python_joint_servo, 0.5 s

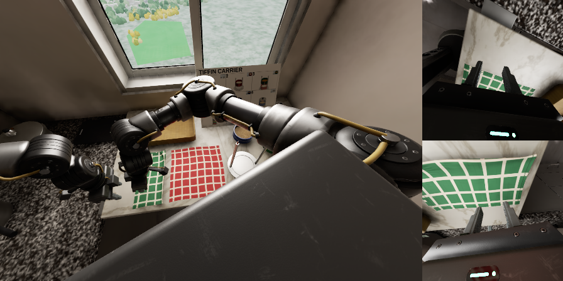R joints 75 -7 -96 95 -69 -22 109, 395 136 60, 7 31 -95, -98 22 0, 45. L joints 95 30 -122 121 -62 -11 75, 413 225 59, 0 0 -100, 98 -21 0, 45. Torso joints 845. Base. Camera 111 -32 642, 47 -27 -84, -50 -87 0
right.servo_j([1.313, -0.126, -1.675, 1.660, -1.204, -0.387, 1.908])
right.gripper.move(0.045)
left.servo_j([1.654, 0.526, -2.137, 2.121, -1.080, -0.199, 1.308])
left.gripper.move(0.045)
torso.move(0.845)
base.move(0.000, 0.000, 0.000)

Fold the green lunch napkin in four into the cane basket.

right.servo_j([1.312, -0.128, -1.675, 1.657, -1.204, -0.387, 1.907])
left.servo_j([1.652, 0.527, -2.137, 2.118, -1.079, -0.199, 1.304])
base.move(0.000, 0.000, -0.191)
